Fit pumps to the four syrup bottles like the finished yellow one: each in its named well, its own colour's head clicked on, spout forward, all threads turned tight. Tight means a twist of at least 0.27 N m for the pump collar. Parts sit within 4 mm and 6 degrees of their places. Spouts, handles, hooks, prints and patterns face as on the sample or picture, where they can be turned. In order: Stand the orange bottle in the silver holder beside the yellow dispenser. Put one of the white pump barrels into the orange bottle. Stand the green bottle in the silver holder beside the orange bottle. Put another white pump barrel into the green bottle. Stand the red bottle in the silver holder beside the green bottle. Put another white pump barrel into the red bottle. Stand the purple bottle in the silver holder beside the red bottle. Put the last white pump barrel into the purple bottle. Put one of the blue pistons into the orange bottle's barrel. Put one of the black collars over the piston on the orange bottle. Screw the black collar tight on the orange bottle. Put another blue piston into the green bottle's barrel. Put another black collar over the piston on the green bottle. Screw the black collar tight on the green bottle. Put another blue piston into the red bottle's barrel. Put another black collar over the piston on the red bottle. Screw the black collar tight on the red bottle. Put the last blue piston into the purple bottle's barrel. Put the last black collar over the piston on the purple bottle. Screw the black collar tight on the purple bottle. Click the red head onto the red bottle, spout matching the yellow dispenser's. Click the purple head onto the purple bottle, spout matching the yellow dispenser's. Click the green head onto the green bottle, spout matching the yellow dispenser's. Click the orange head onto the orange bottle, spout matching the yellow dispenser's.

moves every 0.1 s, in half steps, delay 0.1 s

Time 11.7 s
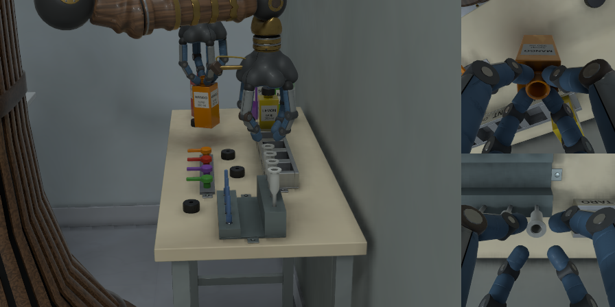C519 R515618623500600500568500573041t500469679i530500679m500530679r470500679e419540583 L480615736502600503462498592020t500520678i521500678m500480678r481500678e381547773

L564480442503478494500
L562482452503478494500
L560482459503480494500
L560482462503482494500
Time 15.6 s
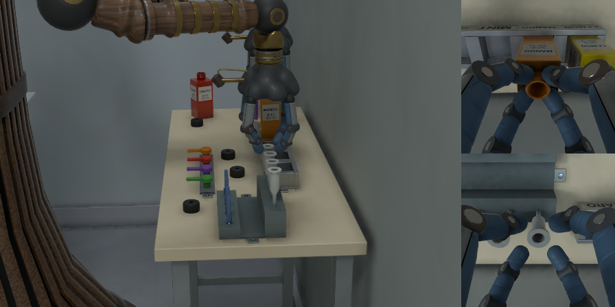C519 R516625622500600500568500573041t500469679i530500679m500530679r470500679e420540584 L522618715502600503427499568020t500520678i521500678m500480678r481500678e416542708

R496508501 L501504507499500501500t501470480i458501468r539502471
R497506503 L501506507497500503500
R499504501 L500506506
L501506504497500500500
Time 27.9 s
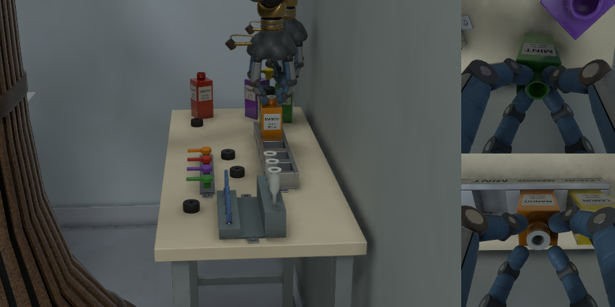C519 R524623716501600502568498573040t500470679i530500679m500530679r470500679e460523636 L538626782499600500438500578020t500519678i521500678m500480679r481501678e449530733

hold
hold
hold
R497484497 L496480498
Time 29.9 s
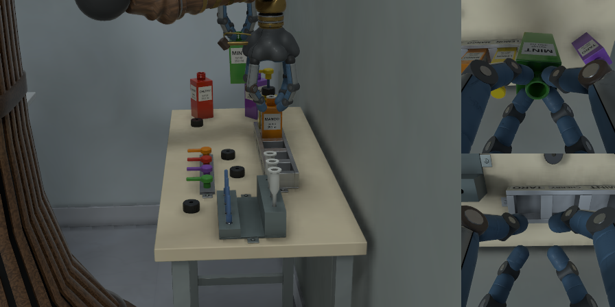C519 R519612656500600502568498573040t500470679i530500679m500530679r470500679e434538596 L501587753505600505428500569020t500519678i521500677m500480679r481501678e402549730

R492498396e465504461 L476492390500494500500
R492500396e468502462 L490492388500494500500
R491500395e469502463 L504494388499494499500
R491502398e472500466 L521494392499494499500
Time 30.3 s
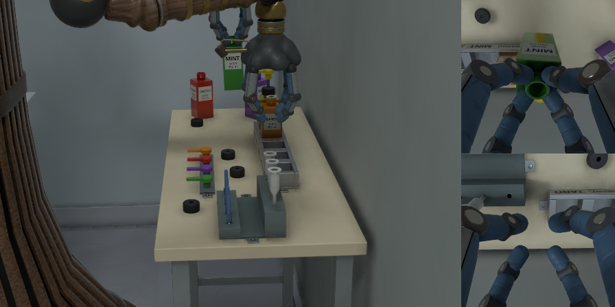C519 R517612630500600501569499573040t500470679i530500679m500530679r470500679e422541586 L498586726506600506424500565020t500519678i521500677m500480679r481501678e396550733

R492502402497500500500e475496469 L538492399499494499500
R493508418 L553492406500494497500m502543467r541498468
R495516437 L564494415
R495522462 L569506424500496497500e557464405
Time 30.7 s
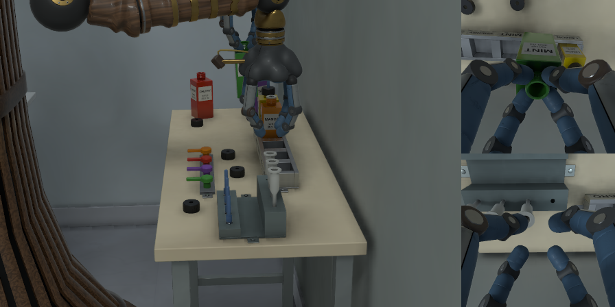C519 R516614612500600501568499573040t500470679i530500679m500530679r470500679e416540581 L509586705506600507422501562020t500519678i521500677m500480679r481500678e405545712

R497522484 L569526433502494496500e552464420
R496514498 L554552449502494496500e538474452
R496504504 L531576472502496496500e518488484
L510586491e504500502
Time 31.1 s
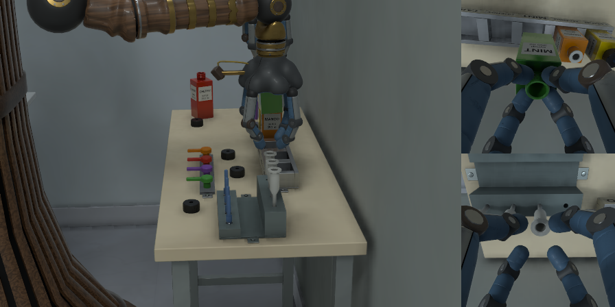C519 R516618609500600501568500573040t500470679i530500679m500530679r470500679e415541581 L521595693506599508419500559020t500519678i521500678m500480679r481500678e413540701

L499576499499498496500e498504507
L497558503
L496538504500498497500
L496520504
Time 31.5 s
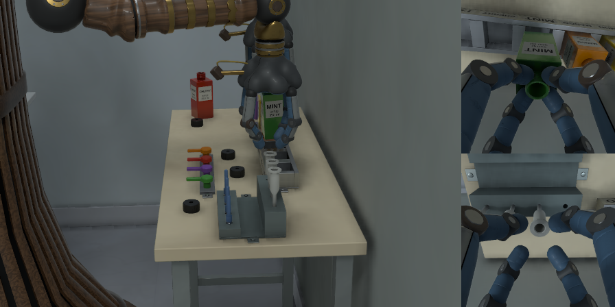C519 R516618609500600500569500573040t500470679i530500679m500530679r470500679e415541581 L522611692508599508418501558020t500519678i521500678m500480679r481500678e413541702

L497506503
R499498501
hold
hold
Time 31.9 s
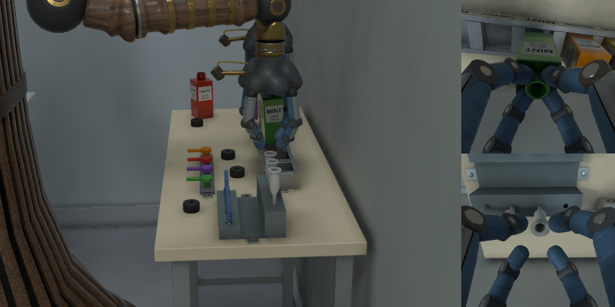C519 R516618609500600500569500573040t500470679i530500679m500530679r470500679e415541581 L522612692508599509418502558020t500519678i521500678m500480679r481500678e413541703

hold
hold
R496498504 L497498506
R497498506
hold
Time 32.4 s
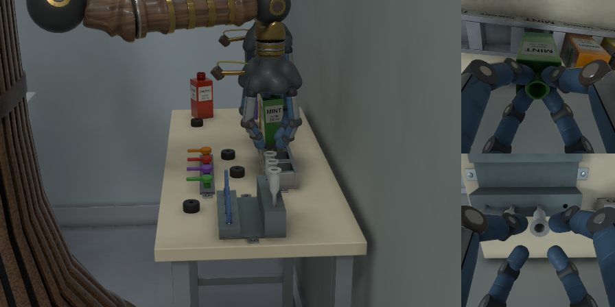C519 R516618610500600500569500573040t500470679i530500679m500530679r470500679e415541581 L522613693508599509418502558020t500519678i521500678m500480679r481500678e413541703

L497496503
hold
hold
L496498501501502499500
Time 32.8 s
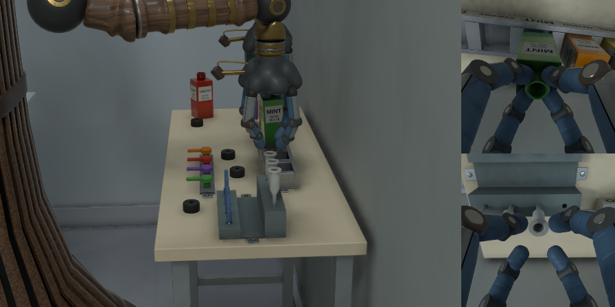C519 R516618610500600500569500573040t500470679i530500679m500530679r470500679e415541581 L522613693508599508418502558020t500519678i521500678m500480679r481500678e412541703

R497502503 L496502501503506497500
R497506503 L497506503504510496500
R497508503 L497508503
R497506503 L496506501
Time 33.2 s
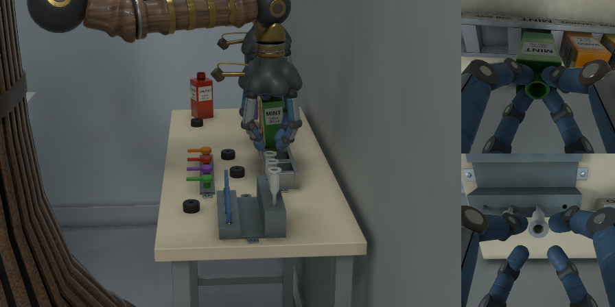C519 R516619610500600500569500573040t500470679i530500679m500530679r470500679e416541582 L522614693510599510421502562020t500519678i521500678m500480679r481500678e411542704

R497506503 L494502497500500500500
R499504501 L492500494
R499504501 L492498494
R497506503 L494498500499500501500
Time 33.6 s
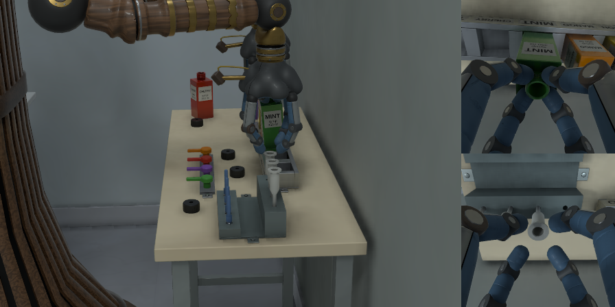C519 R516621610500600500569500573040t500470679i530500679m500530679r470500679e416541582 L521616692510599511421501562020t500519678i521500678m500480679r481500678e411542705

R497508503 L500500506496500504500
R497508503 L502502509494500505500t500471481m501543466
R497508503 L505502509494500505500t500470479i460499470m500543467r541500468
R496508501 L505498509496500504500
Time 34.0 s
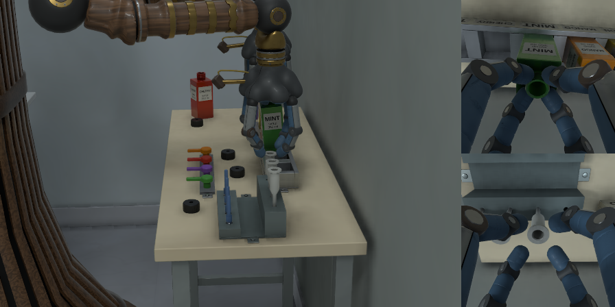C519 R516623610500600500569500573040t500470679i530500679m500530679r470500679e416541582 L521617693507599507421501562020t500520678i521501678m501480679r481499678e412541704

R496508501 L502500509497500503500
R497506503 L502502509497500503500
R497506503 L502504509497500503500
R499508501 L501504507496500501500
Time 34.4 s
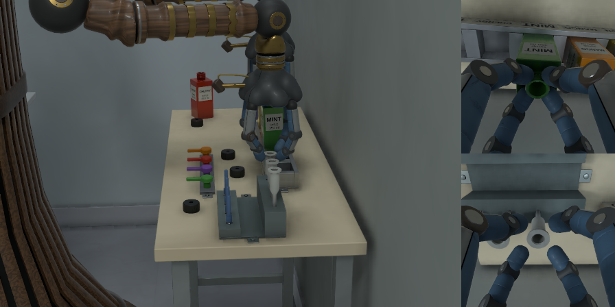C519 R516625610500600500569500573040t500470679i530500679m500530679r470500679e416541583 L523618694504600505421500562020t500520678i521500678m500480679r481500678e415540703

R497508503 L501504507
R497508503 L501504507499500501500
R496506501 L501504504499500501500
R497502500 L501506504499500501500
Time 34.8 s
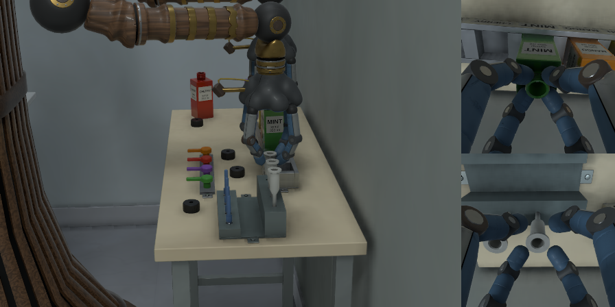C519 R516627610500600500569500573040t500470679i530500679m500530679r470500679e416541583 L524620695503600503421501562020t500520678i521500678m500480679r481500678e417540704

L500506506499500501500
L498506504
L498506504
L497506503
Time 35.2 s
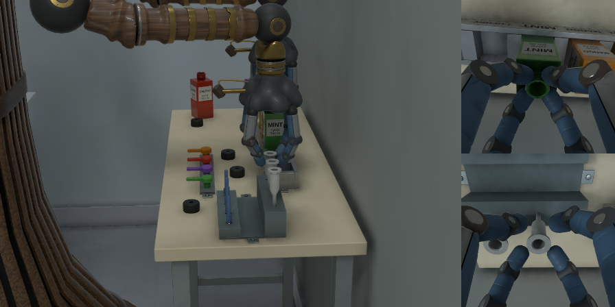C519 R516628610500600500569500573040t500470679i530500679m500530679r470500679e416541583 L524623695502600502421500562020t500520678i521500678m500480679r481500678e419539703

L497506503t500471480i461501470m500543466r541500468
L497506503
L499506501
hold
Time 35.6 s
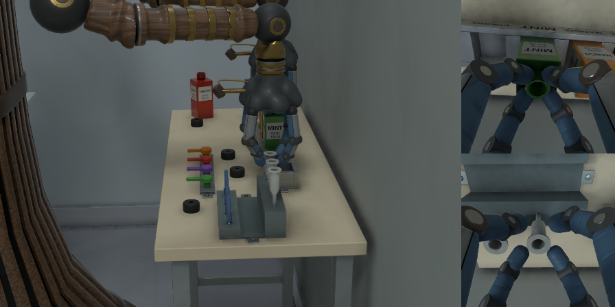C519 R516628610500600500569500573040t500470679i530500679m500530679r470500679e416541583 L524625696502600502421500562020t500520678i521500677m500480679r481500678e419539704

hold
Lt500472482i463501473m501542469r540499470
R497498503499498499500t500505500i495500500m500496500r505500500 L497500503499500501500t500486492i480501489m500522487r521500488
R497500503 Lt500501500i499500500m500501500r501500500
Rm500496500 L497498503i501500500m500499500r499500500
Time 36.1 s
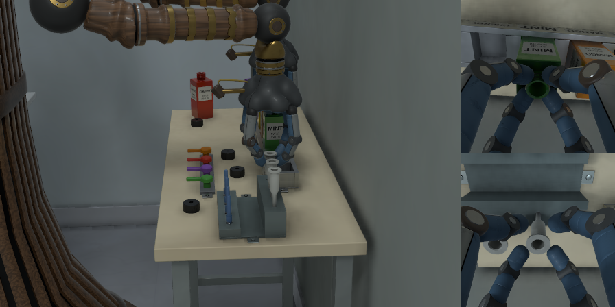C519 R516628610500600500568500573035t500474679i527500679m500528679r473500679e416541584 L524625695501600501421500562022t500521678i521500678m500479679r480500679e420539704

R499498501t500505500i495500500m500495500r505500500 Lt500501500i501500500m500499500r499500500
Ri495500500m500495500r505500500 L496498501t500501499i501500499m500499499r499500499
Rt500505500i495500500m500495500r505500500 Lt500503499i502500499m500498499r498500499
Rt500505500i495500500m500495500r505500500 Lt500508500i508500500m500492499r492500499
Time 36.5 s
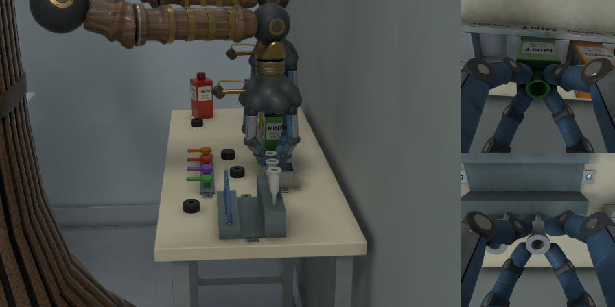C519 R516628610500600500568500573026t500478679i523500679m500523679r477500679e416541583 L524625695501600501421500562026t500523678i523500678m500477679r478500679e420539704

Rt500505500i495500500m500495500r505500500 Li509500501m500491500r491500500
Rt500505500i495500500m500495500r505500500 Lt500505501i506500501m500494500r494500500
Rt500505500i494500500m500495500r506500500 Li501500501m500498500
Rt500501499i498500499m500498499r502500499
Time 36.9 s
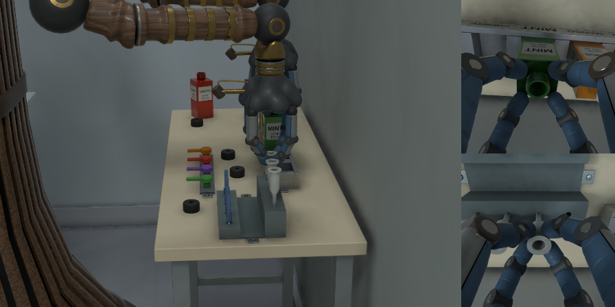C519 R516628610500600500568500573017t500483679i518500680m500519680r482500680e416541583 L524625695501600501421500562041t500530679i531500678m500469679r470500678e420539704

Rt500504497i493500496m500492496r507500496
Rt500508495i488500492m500487492r512500492 Lr500500501
Rt500510494i484500491m500484491r515500491
Ri485500492
Rm500486492
R497494503 L497494503
